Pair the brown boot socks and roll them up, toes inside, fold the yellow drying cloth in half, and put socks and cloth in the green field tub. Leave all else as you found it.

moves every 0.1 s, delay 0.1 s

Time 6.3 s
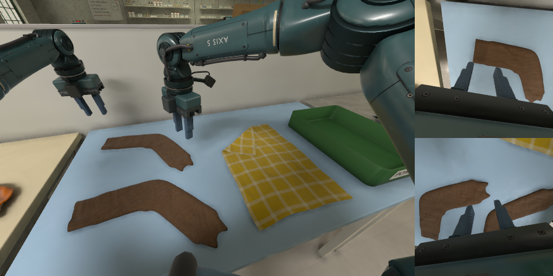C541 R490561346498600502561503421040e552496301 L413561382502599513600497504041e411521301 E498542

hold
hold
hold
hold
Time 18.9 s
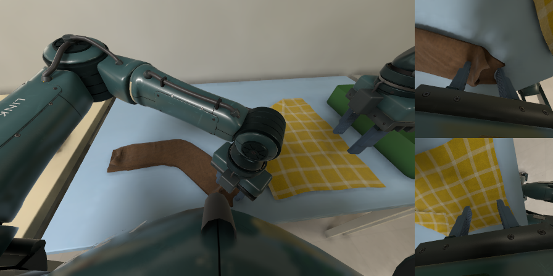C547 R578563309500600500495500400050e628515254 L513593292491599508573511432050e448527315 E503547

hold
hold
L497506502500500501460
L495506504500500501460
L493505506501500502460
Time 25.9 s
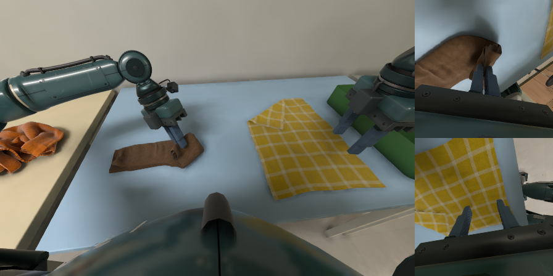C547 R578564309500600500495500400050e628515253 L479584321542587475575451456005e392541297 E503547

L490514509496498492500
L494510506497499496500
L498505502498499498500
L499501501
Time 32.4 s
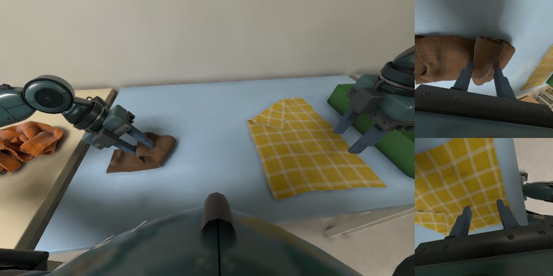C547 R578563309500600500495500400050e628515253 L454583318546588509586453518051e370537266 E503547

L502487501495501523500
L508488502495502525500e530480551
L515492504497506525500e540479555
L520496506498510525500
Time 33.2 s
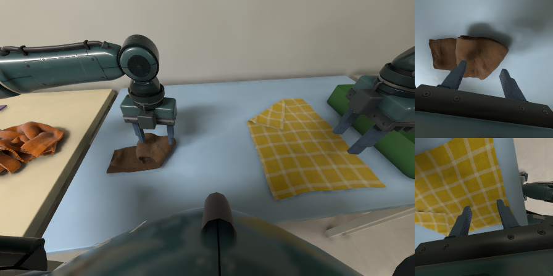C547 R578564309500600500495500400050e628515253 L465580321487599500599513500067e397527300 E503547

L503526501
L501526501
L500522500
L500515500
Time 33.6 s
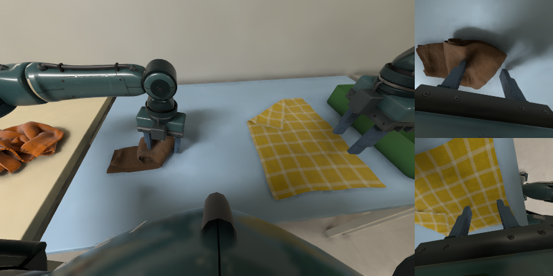C547 R578564309500600500495500400050e628515253 L466591322482598500598518497067e402532305 E503547

L500508500
hold
hold
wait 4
L496503500500500500460
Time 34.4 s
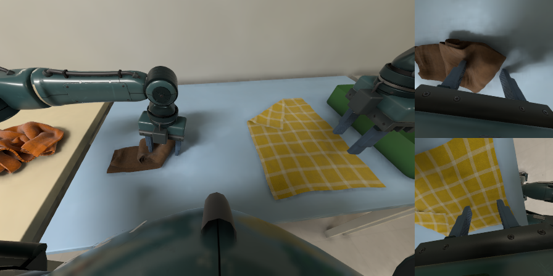C547 R578564309500600500495500400050e628515253 L466592322482598500598518497067e402532305 E503547

L492503500500500499460
L490502500500500499460e491498494
L490502500500500499490
L490503500499500499490
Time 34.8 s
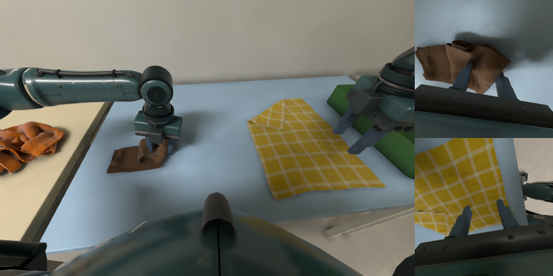C547 R578563309500600500495500400050e628515253 L463591322482598501598518497040e400532303 E503547

L490504500499500499490
L492503500500500499490
L495503499500500499490
L497500499499500497500
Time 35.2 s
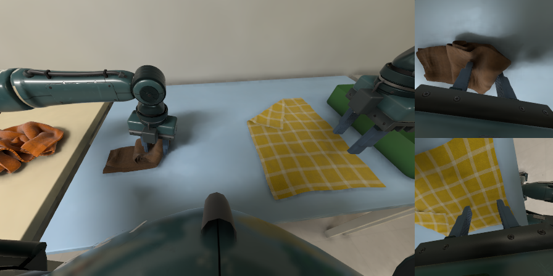C547 R578563309500600500495500400050e628515253 L460591322482598501598518497039e397531301 E503547

L498496499499499493490
L497489498500498487490
L494482497500497483490
L489478496500495480490
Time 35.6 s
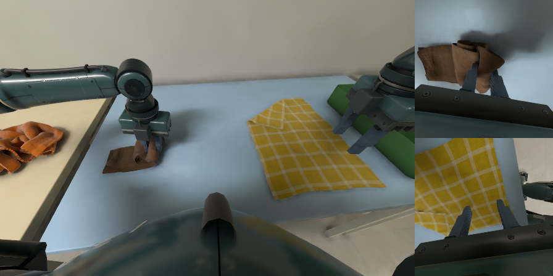C547 R578563309500600500495500400050e628515253 L458587321498600500600502500016e389532294 E503547

L485479494500494478492
L481485493501493477493
L478492492502493478495
L476500491502494480495
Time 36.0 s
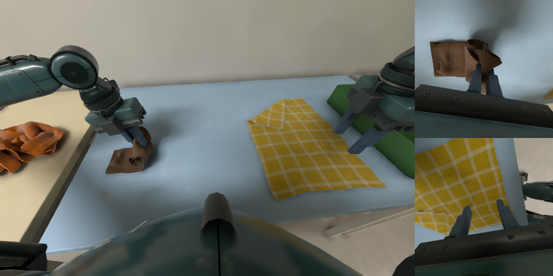C547 R578563309500600500495500400050e628515253 L450580319529596503595471509009e373535273 E503547

L476505492502494481500
L479509493501495483500
L483511494501496486500
L488509496501498490500
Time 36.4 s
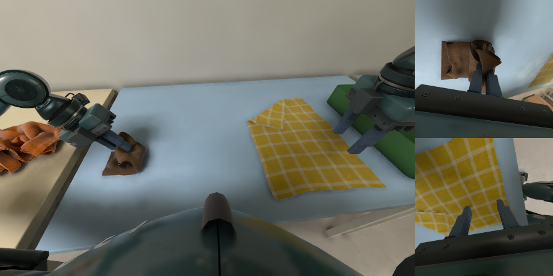C547 R578563309500600500495500400050e628515253 L441583316551586508585449515008e366537253 E503547

L492506497501499494500
hold
L499502500
hold
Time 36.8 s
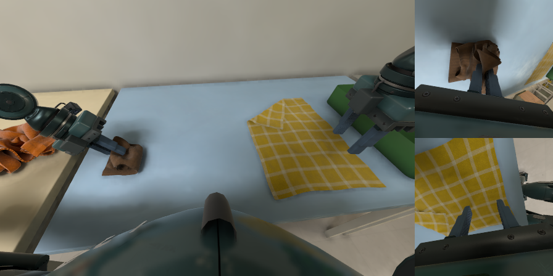C547 R578563309500600500495500400050e628515253 L439585315555583509582444515008e365537248 E503547

hold
hold
L500499500500500500540
L499498499500500501540
L497496499500500503540
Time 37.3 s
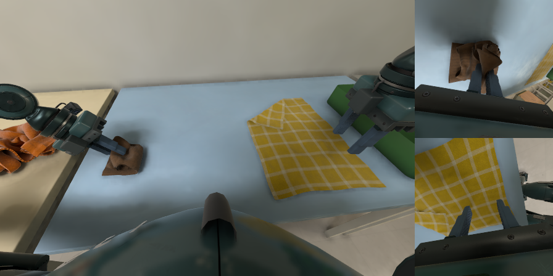C547 R578563309500600500495500400050e628515253 L439585315555583509582444515016e365537248 E503547

L495494499499500506540
L495490500498500511532
L496488499497500517500
L501487500496500522500
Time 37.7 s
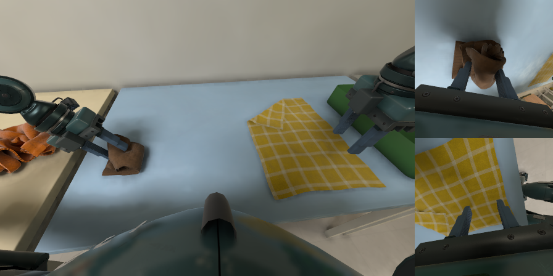C547 R578563309500600500495500400050e628515253 L437582315544589508588455516057e366537253 E503547

L508489501495501525500e516491551
L517493504496502526500
L524496506496503527500
L527501506497503525500
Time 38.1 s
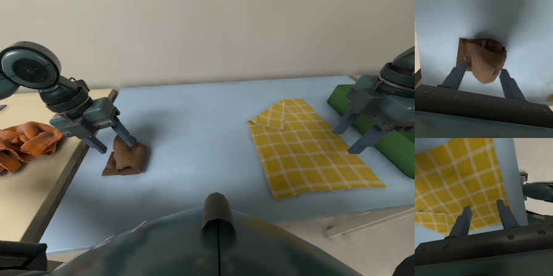C547 R578563309500600500495500400050e628515253 L442578315510599501598490516066e376533278 E503547

L525506505498503521500
L517514503498503514500
L509521501499502507500
L503526500
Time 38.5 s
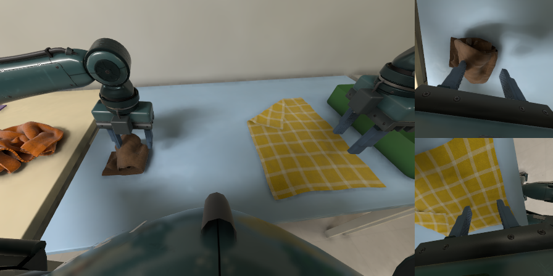C547 R578563309500600500495500400050e628515253 L451582317483599498598517511066e389532294 E503547

L501526500500500500500
L500521500e500505500
L500515500
L500507500
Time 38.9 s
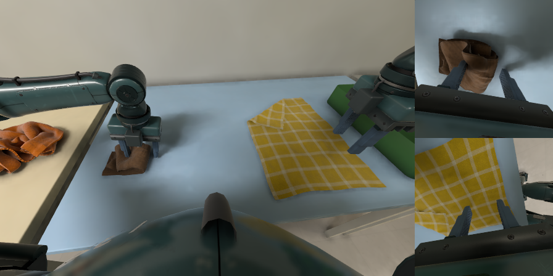C547 R578563309500600500495500400050e628515253 L451590317482598498598518511066e389534295 E503547

L500504500
hold
hold
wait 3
L496503500500500498460
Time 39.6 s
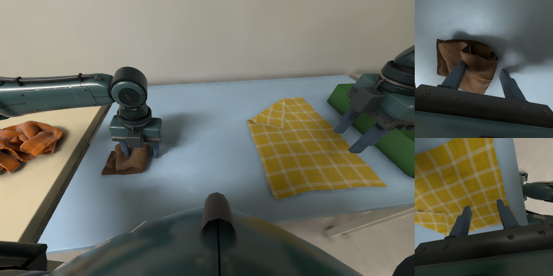C547 R578563309500600500495500400050e628514253 L451591317482598498598519511066e389534295 E503547

L492503499500500498460
L490503499499500499460
L491504499499500499460
L491504499500500499490
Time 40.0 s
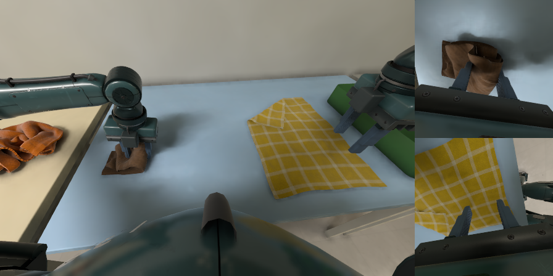C547 R578563309500600500495500400050e628514254 L448590317481598498598519512040e387534293 E503547

L491505498500500498490
L492505498499501499490
L494503499499501499490
L496501499500500496490
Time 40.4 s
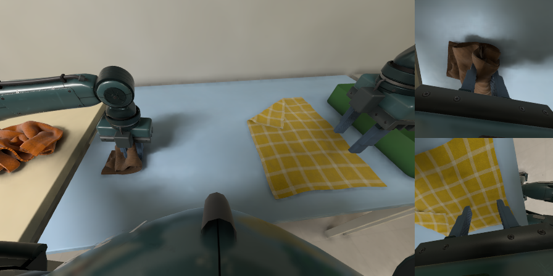C547 R578563309500600500495500400050e628514253 L445590317482598498598518511021e384534290 E503547

L497496499501500492490
L495487498501500485491
L492480498502500479493
L486477497502500476494
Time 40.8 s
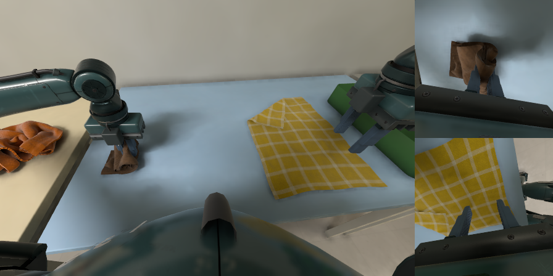C547 R578563309500600500495500400050e628514253 L443585316502600500599499512013e376534279 E503547

L481480496503500475494
L477489495503500474494
L475498494503500475500
L475506495503500477500
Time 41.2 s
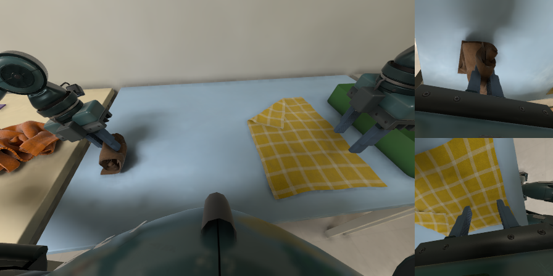C547 R578563309500600500495500400050e628514253 L435580314532595503594467511012e368536260 E503547

L479510496502500481500
L485510497502500486500
L491507498501500491500
L496504499
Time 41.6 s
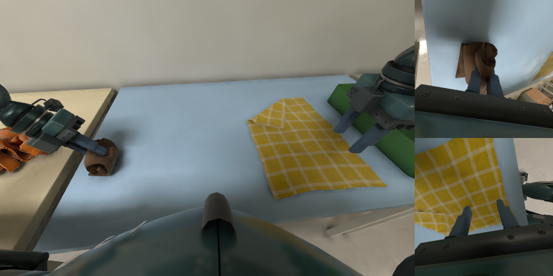C547 R578563309500600500495500400050e628514253 L426583313555583506583445510012e364537241 E503547

hold
L500500500500500499500
hold
hold
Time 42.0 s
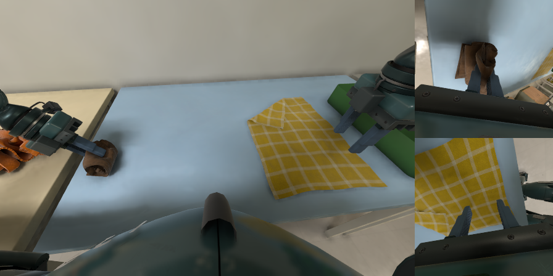C547 R578563309500600500495500400050e628514253 L426584313556583506582444510012e364537240 E503547

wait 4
R499500500 L500500500500500500538
R497500500
R495500501 L500499500
R494500501 L499499500500500500500
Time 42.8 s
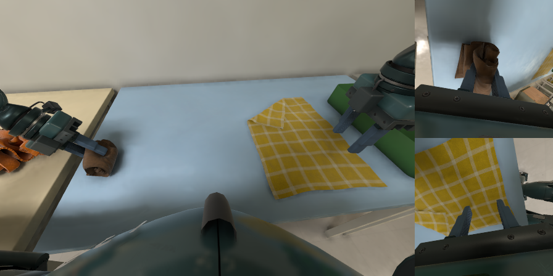C547 R576563309500600500495500400050e627514254 L426584313555583506582444510036e364537240 E503547

R493500502 L498499500500500501500
R492500502 L498498500
R492500502 L499498500500500501500
R493501501500499500500 L499498500500500501500
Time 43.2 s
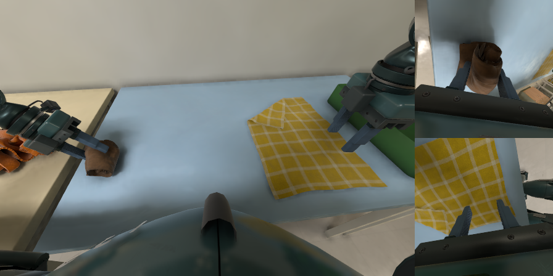C547 R573563310500600500495500400050e626512256 L425583313554584506583445510050e364537240 E503547

R493501501 L499499499500500501500
R492500501 L499499500500500501500
R492500502 L499499500500500501500
R492500502 L498498500500500502500
